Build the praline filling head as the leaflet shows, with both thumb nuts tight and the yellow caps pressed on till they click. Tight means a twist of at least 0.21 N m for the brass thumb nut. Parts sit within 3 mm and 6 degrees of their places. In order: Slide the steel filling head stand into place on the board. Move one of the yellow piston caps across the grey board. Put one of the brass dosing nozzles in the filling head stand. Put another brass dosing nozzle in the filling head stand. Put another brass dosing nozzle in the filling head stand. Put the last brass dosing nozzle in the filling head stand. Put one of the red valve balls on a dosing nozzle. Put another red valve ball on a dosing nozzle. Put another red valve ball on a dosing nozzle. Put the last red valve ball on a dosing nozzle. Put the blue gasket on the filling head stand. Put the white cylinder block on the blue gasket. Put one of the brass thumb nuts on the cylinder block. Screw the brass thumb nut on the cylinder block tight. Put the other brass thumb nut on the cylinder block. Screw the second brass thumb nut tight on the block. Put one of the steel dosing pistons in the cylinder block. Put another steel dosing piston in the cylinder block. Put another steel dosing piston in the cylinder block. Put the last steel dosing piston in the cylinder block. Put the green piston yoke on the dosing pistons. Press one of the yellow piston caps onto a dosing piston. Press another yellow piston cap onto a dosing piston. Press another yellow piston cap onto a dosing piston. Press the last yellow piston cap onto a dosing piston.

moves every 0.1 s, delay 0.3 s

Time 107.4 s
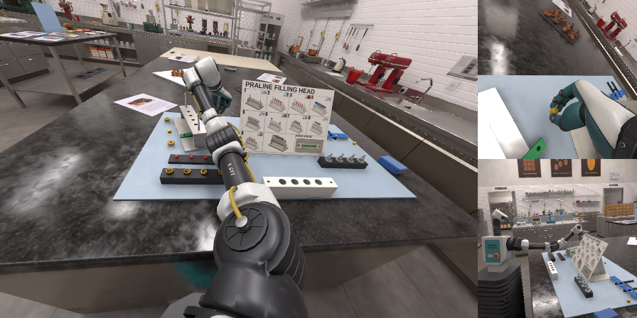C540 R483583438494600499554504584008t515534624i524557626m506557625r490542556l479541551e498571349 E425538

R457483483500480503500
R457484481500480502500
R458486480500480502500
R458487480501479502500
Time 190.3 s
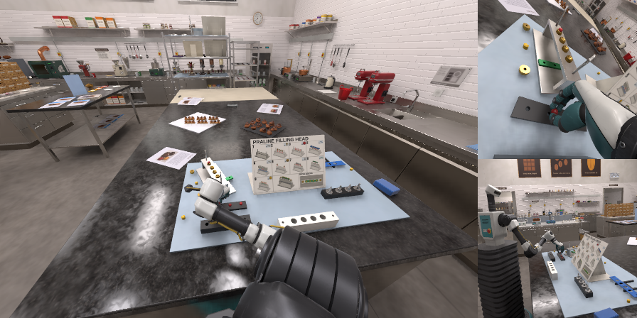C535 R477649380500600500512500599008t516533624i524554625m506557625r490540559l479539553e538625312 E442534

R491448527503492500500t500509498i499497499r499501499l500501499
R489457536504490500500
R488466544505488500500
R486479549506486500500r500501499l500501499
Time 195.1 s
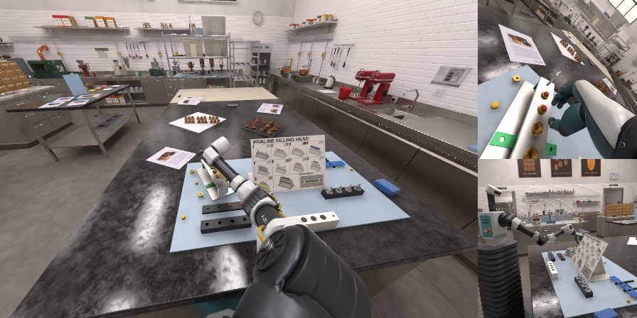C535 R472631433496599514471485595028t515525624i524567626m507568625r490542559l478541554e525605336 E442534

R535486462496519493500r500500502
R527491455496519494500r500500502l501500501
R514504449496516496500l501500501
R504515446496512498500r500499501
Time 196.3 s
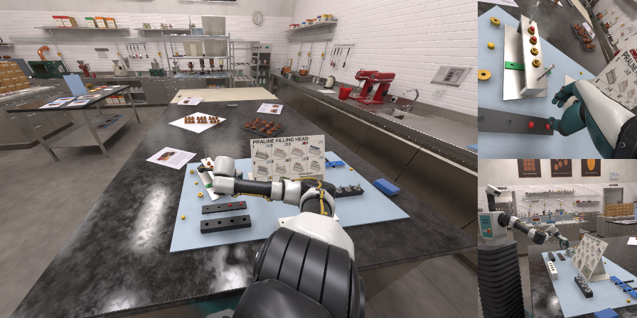C535 R493639386507600495518504598028t515525624i524568626m507568625r490540566l478539559e560593332 E442534

R498506510507496500500
R499501511505497499500
R499499507503498499500
hold
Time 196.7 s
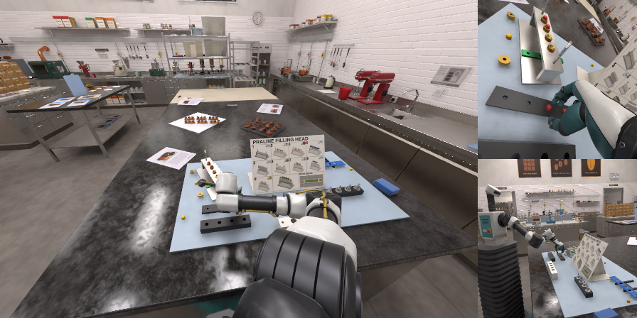C535 R490650378499600496514504599028t515525624i524568626m507568625r490540566l478539559e563602324 E442534

hold
hold
hold
hold
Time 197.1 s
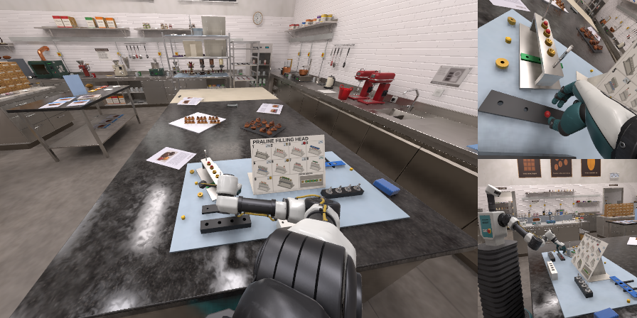C535 R490650381500600500512500599028t515525624i524568626m507568625r490540566l478539559e562603323 E442534

R497499500
hold
hold
R499499499
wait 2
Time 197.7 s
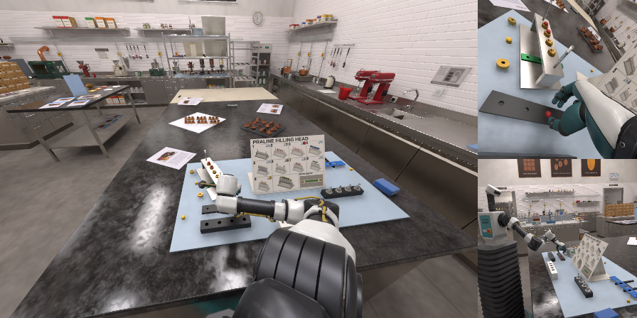C535 R490650381500600500512500599028t515525624i524568626m507568625r490540566l478539559e562604323 E442534

R499508500
R499517499
R499520499
R499515499t500504500i500494500m500496500
R499510499
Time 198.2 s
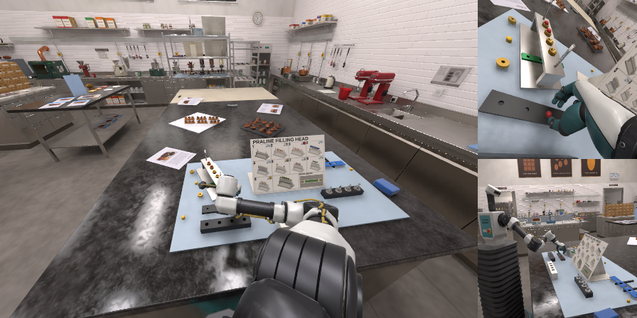C535 R490653381500600500512500599028t515525624i524568626m507568625r490540566l478539559e560609320 E442534

R499505499i500494499m500495500
Rt500503500i500494499m500495500
R499501499t500503500i500495500m500495500
Rm500495500
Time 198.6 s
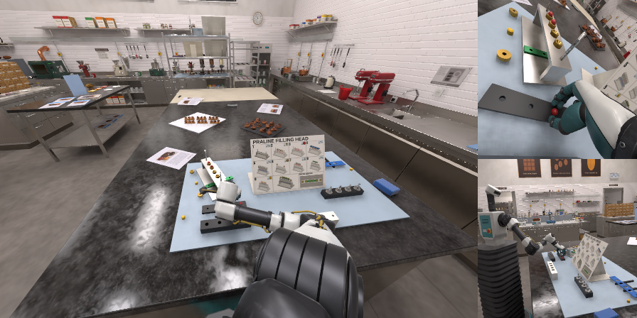C535 R490658381500600500512500599019t515529624i524562625m507564625r490540566l478539559e558614316 E442534

Rt500504500i500496500m500495500
Rt500504500i500495500m500495500
Rt500500501i500495500m499500500
Ri500495500m500501500
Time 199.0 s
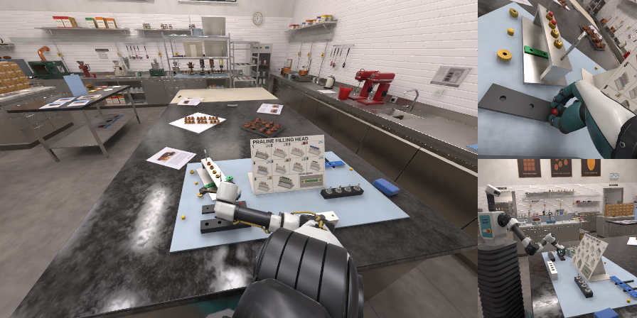C535 R490658381500600500512500599012t515530624i524557625m507558625r490540566l478539559e558614316 E442534

Rt500506499i499499499m500497499r500500499
Rt501510497i499498498m500494498r500500497l501501498
hold
Rt501511497i499496499m499494498r500500497l501500497
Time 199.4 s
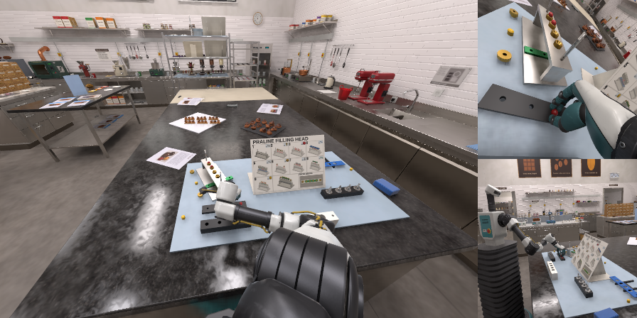C535 R490658381500600500512500599010t515531625i524553626m506558626r490540566l478539559e558614316 E442534

R500496500r500500497l500500498
R499487500r500500497l500500498
R498475505502502500500r500500497l500500498
R497464513503504500500
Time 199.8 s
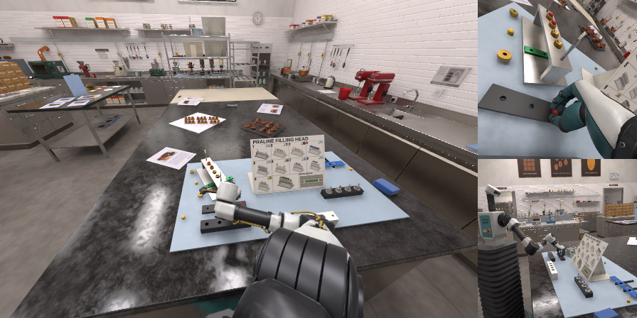C535 R490658381500600500512500599008t515532624i524553625m506557626r490540562l479540556e558613317 E442534

R497459524505507500500r500501497l500501498
R498458534507509500500
R500461541508511501500l500501498
R502464544508513502500
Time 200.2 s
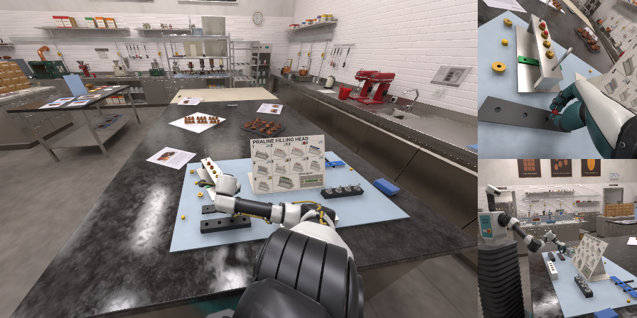C535 R489646386500600504517496599007t515533624i524553625m506557626r490540559l479540554e558606324 E442534

R505467546507515503500r500501499l500501498
R506470547506517504500
R504473548504518504500
R499479546501519504500t500509497r499501499
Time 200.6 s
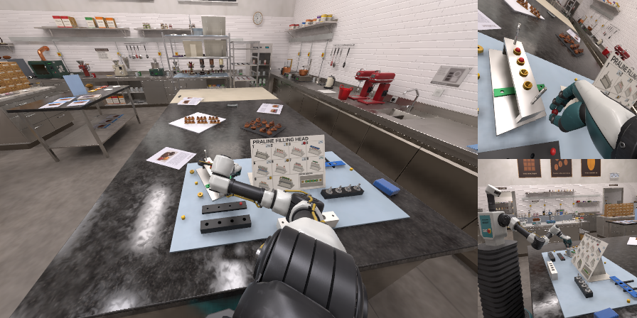C535 R491632404498599514534488593007t515533624i524553625m506557626r490541557l478541552e549605330 E442534

R488489538498517503500
R474498527494513502500
R462504517492509500500
R455507507492504499500
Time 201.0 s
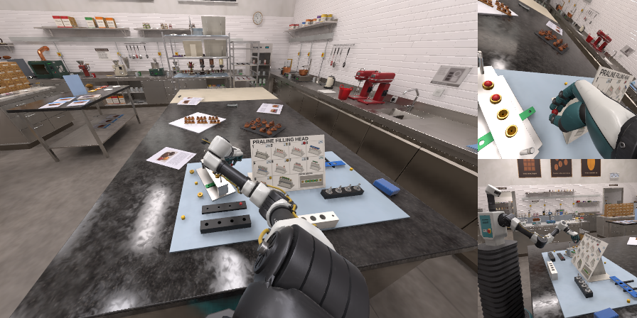C535 R491624423496599515557489582007t515533624i524553625m506557626r490542556l478542551e524607334 E442534

R453512499493499497500
R461516495495497497500
R473519495497497498500
R486518496498498499500
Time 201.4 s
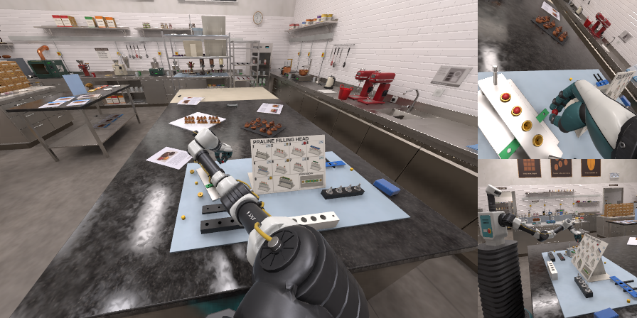C535 R475627427498600504562499578007t515533624i524553625m506557626r490542556l478542551e496599335 E442534

R494514497
R499507498
hold
hold
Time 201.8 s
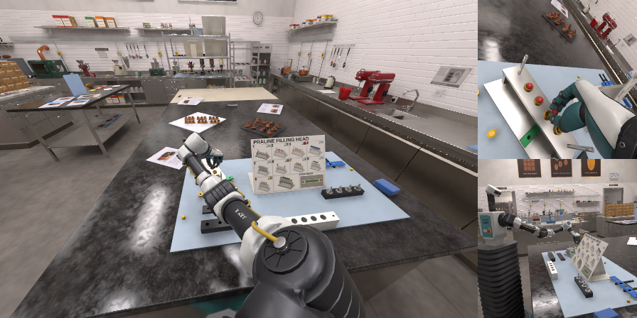C535 R467635426500600499560500580007t515533624i524553625m506557626r490542556l478542551e488596333 E442534

hold
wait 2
Rt499509498m500493497r500501500
R503497497
hold
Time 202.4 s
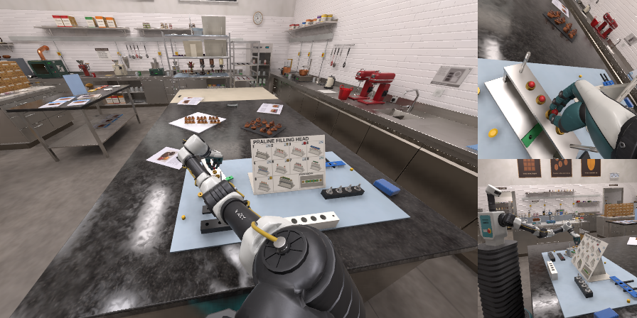C535 R467636426500600500560500580007t515533624i524553625m506557626r490542556l478542551e488596333 E442534

hold
hold
R499500499
R499503500
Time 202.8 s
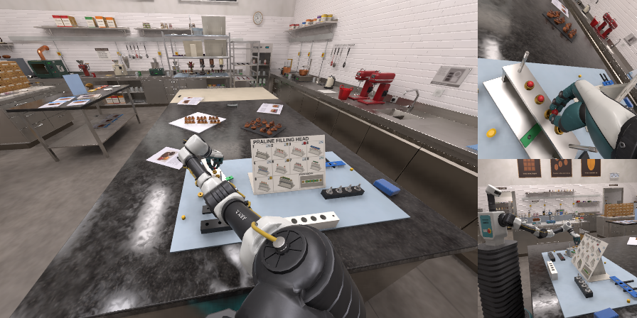C535 R468635426500600500560500580008t515532625i524553625m506556626r490543556l478542551e489597333 E442534

R500504499
R501503498
R501503498
R500502498
hold
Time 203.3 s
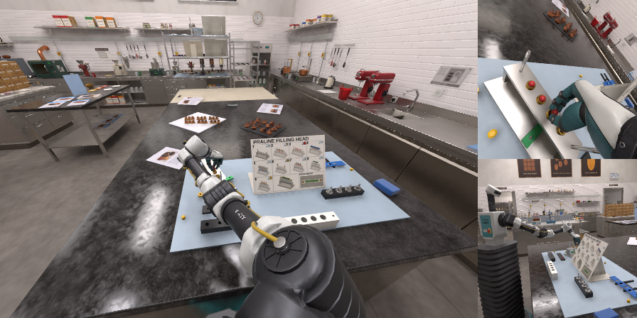C535 R467637426500600500560500580008t515532625i524553625m506556626r490543556l478542551e488597333 E442534

hold
hold
hold
R501498498
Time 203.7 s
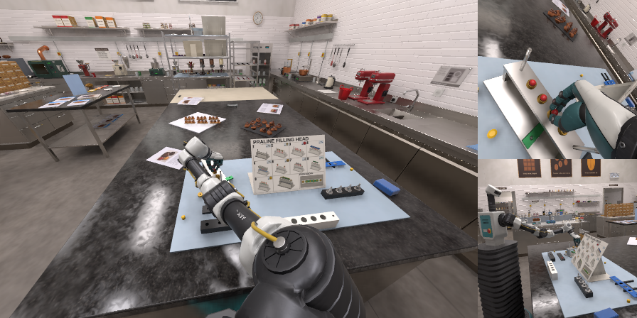C535 R467638426500600500560500580008t515532625i524553625m506556626r490543556l478542551e488597333 E442534

Rt500505499i500499500m500497499
R501499498t500499500i500499500m500499500
Rt500498500i500502500m500502500
Rt500496500i500504500m500505500
R502494498t500500499i500502500m500502500
R504485499500501500500t500499500i500503500m500503501
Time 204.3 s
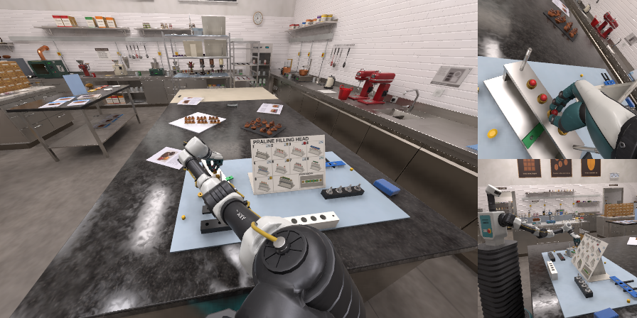C535 R467638426500600500560500580009t515530625i524553626m506556626r490543556l478542551e488597333 E442534

R514481500502504502500t500494500i500512500m500509500r500500503l500499501
R530485500504508505500t500496500r500499504l501498505
R546494498505511507500i500509500r500498507l500498504
R556499495507511508500r500499504l501498504
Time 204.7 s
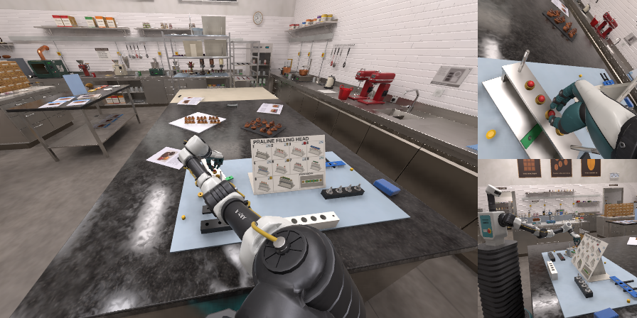C535 R469635427499600500562500579019t515527625i524559625m506562626r490543557l478542551e490597334 E442534

R554502487507509508500r500500503l501499504
R546503477506506506500r500500502l501500504
R535503468504502504500r500500502
R523507458500498501500
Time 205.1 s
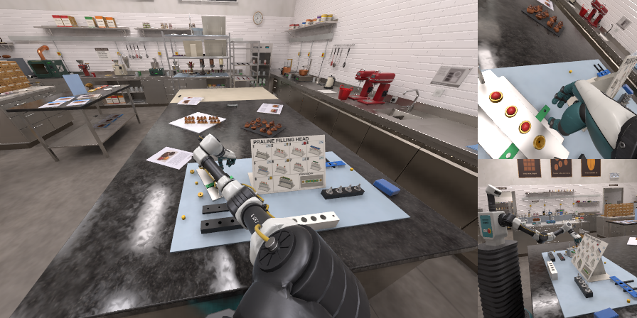C535 R489634425490599510572500569028t515525624i524568625m506568626r490541563l479539557e515607334 E442534

R514511449497496499500r500499501
R508515446494494497500
R505518446492493496500r500499501
R504518450492493495500
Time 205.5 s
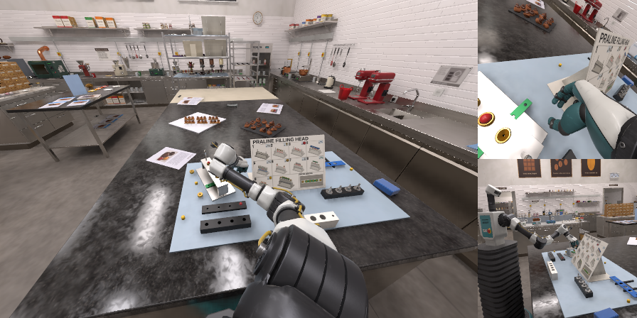C535 R499637410487598513572500570029t515525624i524568625m506568626r490541565l479539559e544606331 E442534

R505518454492494494500
R506516462493494494500
R506513472495495495500
R504508486499496496500
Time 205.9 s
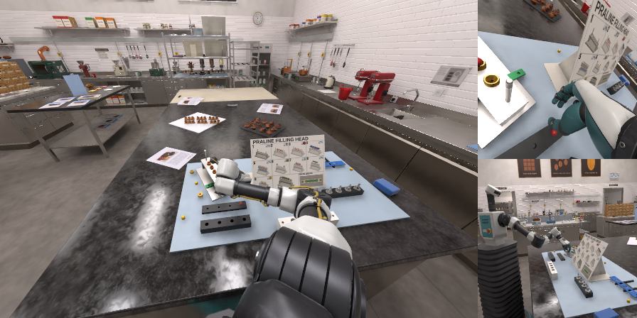C535 R501644392492600504566502575029t515525624i524568625m506568626r490540566l479539559e557600329 E442534

R503505496501497497500
hold
hold
hold
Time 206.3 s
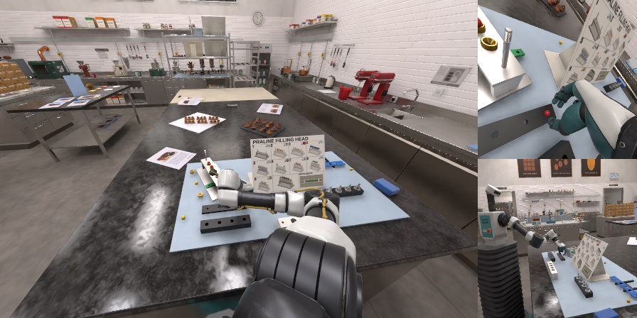C535 R504649382499600500560501580029t515525624i524568625m506568626r490540566l479539559e562600326 E442534

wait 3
R498499500
R497500501
hold
hold
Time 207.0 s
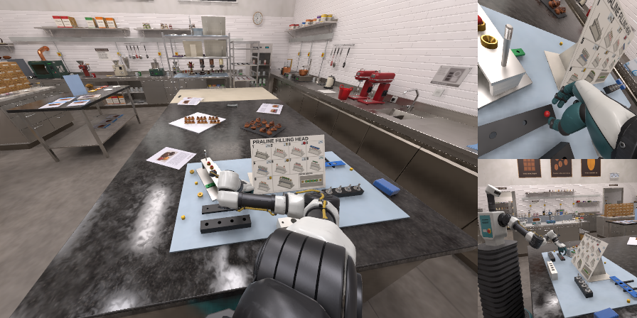C535 R504650383500600500560500580029t515525624i524568625m506568626r490540566l479539559e562600326 E442534

R498498499
hold
R498499499
R499506499
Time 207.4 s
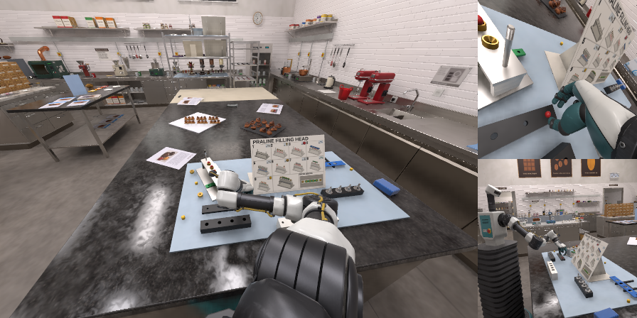C535 R504650383500600500560500580029t515525624i524568625m506568626r490540566l479539559e561602325 E442534

R499515499
R499519499
R499517499t500504500i500496500m500495500
R499511499t500505500i500495500m500494500
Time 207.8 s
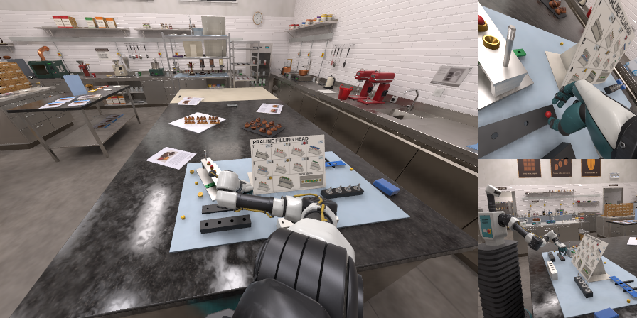C535 R504651383500600500560500580029t515525624i524568625m506568626r490540566l479539559e559606322 E442534

R499506499t500505500i500494500m500494500
Rt500505500i500494500m500494499
Rt500504500i500494500m500494500
Rt500505500i500494500m500495500
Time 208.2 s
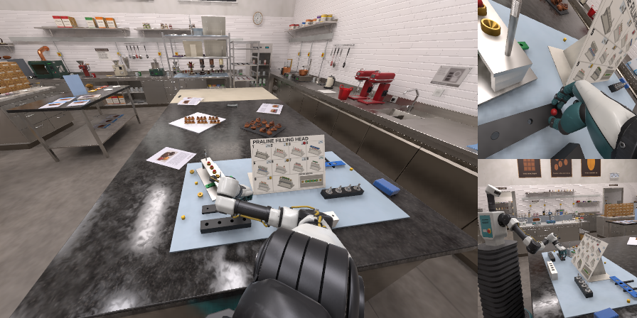C535 R504658383500600500560500580022t515528624i524565626m506564626r490540566l479539559e557612319 E442534

Rt500505500i500494500m501500500
Rt500500499i500494500
Rt500503499i500498499m500498499
Rt501507498i499498498m499494498r500500499l500500499
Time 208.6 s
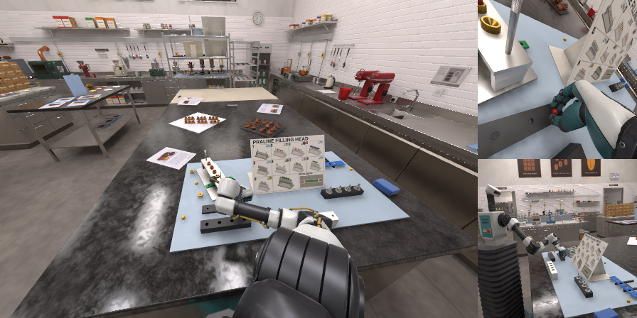C535 R504658383500600500560500580010t515532625i524557626m506558626r490540566l479539559e557613318 E442534

Rt501511497i499497498m499493497r500500497l500500497
R499500499i499497499m500494498
Rr500500497l501500497
Rr500500497
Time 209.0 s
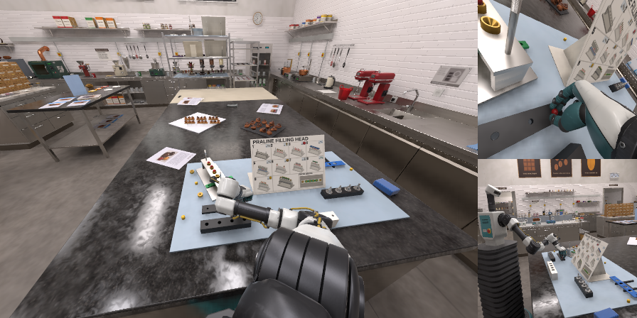C535 R504658383500600500560500580009t515533624i524555625m506558625r490540566l479539559e557613318 E442534

R498497498m500495498l501501498
R497491496499500501500r500500497l500501498
R493482492497499502500
R487472488494498503500r500501497l500500498
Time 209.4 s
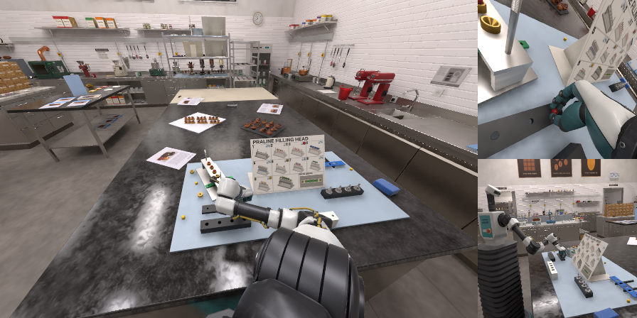C535 R504658383500600500560500580007t515534624i524554625m506558625r490540562l479539555e557613318 E442534

R480465490494496503500
R476460502497493503500m499494498l500501498
R474458516500491503500r500501499
R477459527503490503500t500508498m500495498
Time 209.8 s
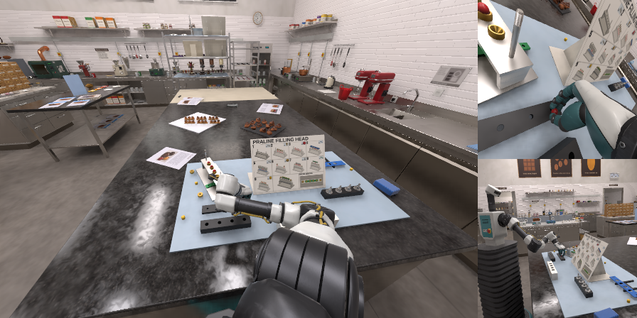C535 R500651379496600495558506581008t515534624i524555625m507558626r490541558l479540553e559604325 E442534

R480462533506491502500r499502499
R484464537507492502500
R486465539508493501500m499494497
R489466541508494500500t501509498
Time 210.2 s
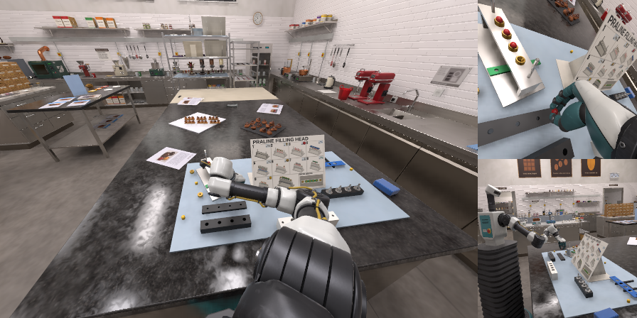C535 R491635387493600495548507588008t515534624i524555625m506558626r490542557l478541551e553600331 E442534

R488473542507496499500
R483485544505498497500
R476501538501499496500
R470519523497499495500
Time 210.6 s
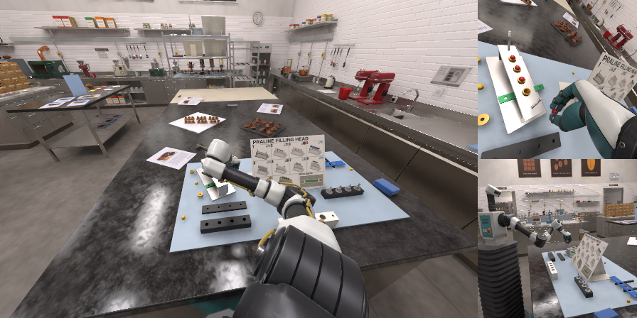C535 R486622403492600504540499592007t515534625i524554625m506558626r490543556l478541551e539604334 E442534

R471529509496499496500
R477531500497499497500
R486526498499500498500t499509497
R494519497500500499500t499508498m500495498
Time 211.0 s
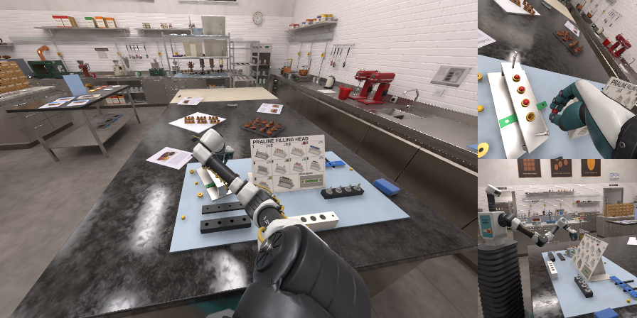C535 R478624416497600502537499593007t516534625i524555625m506558625r490543556l478541551e513609332 E442534

R498512498t499506498i499498499m500496498
R499505498r500500501l500500501
hold
R500499498r500499501
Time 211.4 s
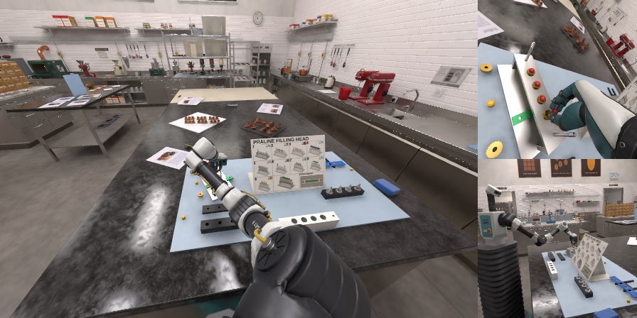C535 R472634416500600500537500593007t515534625i524554625m506558626r490543556l478541551e508611330 E442534

hold
hold
hold
hold
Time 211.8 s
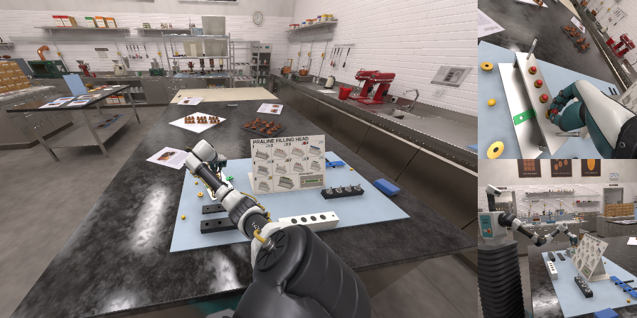C535 R472635416500600500537500593008t515534624i524555625m506558625r490542558l478541552e508612329 E442534

R502497498
hold
hold
hold
R500501498
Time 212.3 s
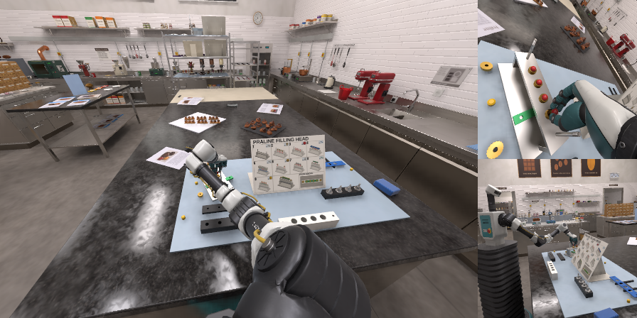C535 R473635416500600500537500593008t515534624i524555625m506558625r490542558l478541552e509612330 E442534

R499504498
R499506498
R500504499
R501503499t498507498i500499500r500500501l501500501
R501502499
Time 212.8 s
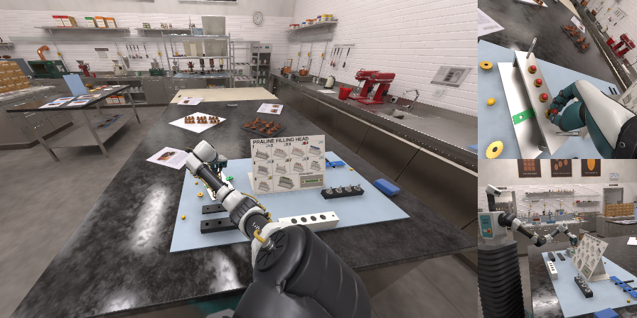C535 R472636416500600500537500593008t515534624i524555625m506558625r490542558l478541552e509612329 E442534

R500500498
hold
hold
hold
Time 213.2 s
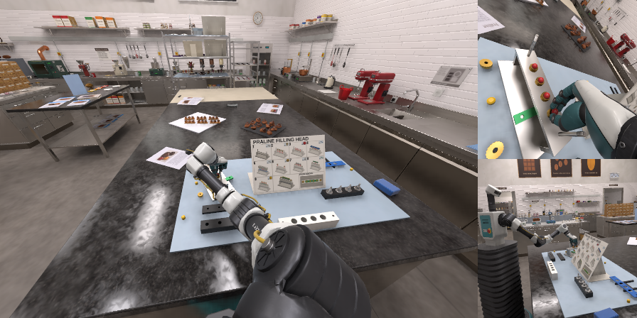C535 R472638416500600500537500593008t514534624i524555625m506558625r490542559l478541553e509613329 E442534

Rt500507498i500498499r500500499
Rt500505499m500496499
R500499499t500502500i500499500m500499500r500500499
R500500499t500499500i500502500m500501500r500500501
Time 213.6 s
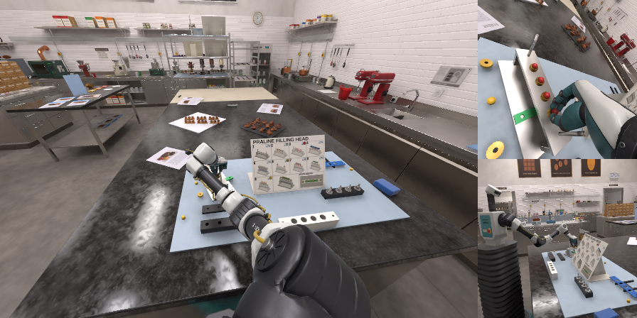C535 R472638416500600500537500593008t514534624i524555625m506558625r490542559l479541553e508613329 E442534

Rt500497500i500504500m500504500
R500498499t500501499i500501500m500501500
R501490500t500499500i500502501m500503501
R502479503500499499500t500492500i500511500m500510501r500500501l500499501
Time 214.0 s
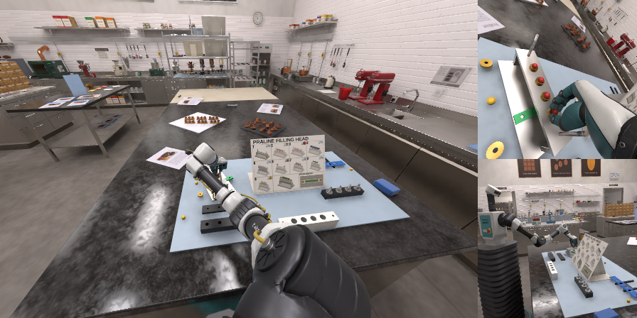C535 R472639416500600500537500593010t514532625i524555625m506558625r490542559l479541553e508613329 E442534

R504467510500496499500t500480500i500521500m500521500r500500502
R506459516500494498500t501482500i499520500m500520500l500499502
R511453523499492498500i500515500r500500502
R515451525499491498500i500507500m501504500r500500502l500500502
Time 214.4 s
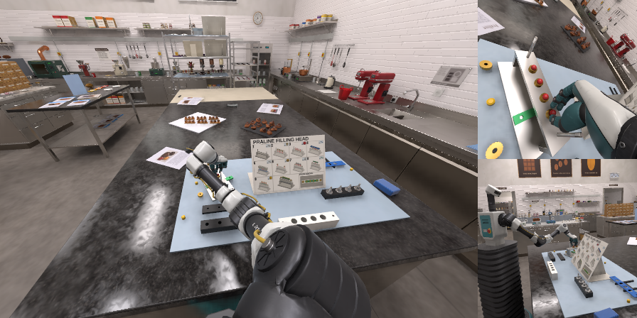C535 R473635417500600500537500593017t514529625i524560626m506563626r490542559l478541553e508611330 E442534

R520451526499491498500r500500502
R522451524499490498500r500500502l500500502
R525452523499490499500r500500502
R528453521500490500500l500500502
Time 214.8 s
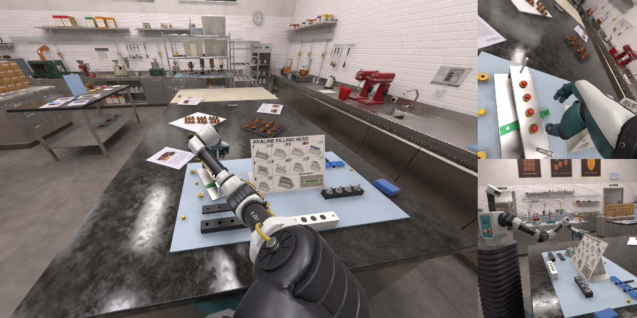C535 R477616427503600499525500597056t515512625i524582626m506582626r490542562l478540556e506598339 E442534

R533454519500490500500r500499501l501500501
R537456517500489500500r500499501l501500501
R540460515500488501500r500499501
R542462514501488502500r500499501l500499501
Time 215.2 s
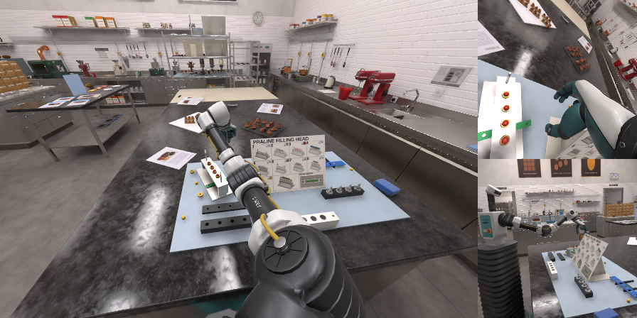C535 R488598436504600498512502599056t515511625i524582626m507582626r490542564l478540558e508583345 E442534

R541469510501489503500
R537477507501490503500
R531487504502492502500
R523495502502494502500
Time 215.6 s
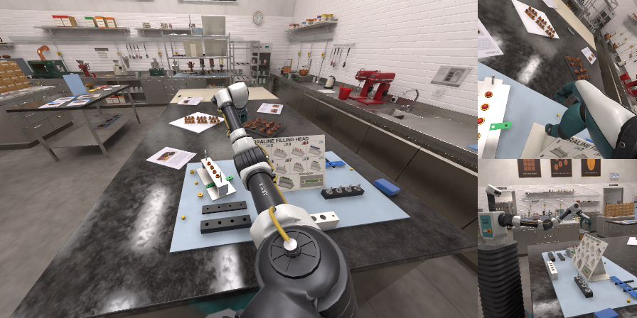C535 R502585443504600498497502600056t515511625i524582626m507582626r490540566l479540559e512572349 E442534

R513499500501496501500
R505499499
R500498497
hold
